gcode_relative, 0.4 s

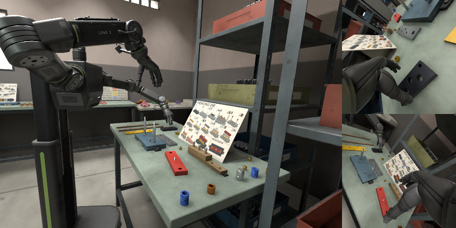R 423 -259 369, 0 0 -100, 70 71 0, 81, tips 13 -10 103, 18 89 104, 3 90 105, -11 90 102, -24 88 86. L 576 354 60, 22 7 -97, -31 95 0, 70, tips 13 2 105, 20 -81 106, 5 -81 105, -8 -34 55, -18 -33 49. Base. Camera 451 -957 372, 11 98 -18, 99 -10 4

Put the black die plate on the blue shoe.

T2 G91 G1 X1.5 Y1.5 Z-8.7 A-0.1 B0.0 C0.9 S70.7
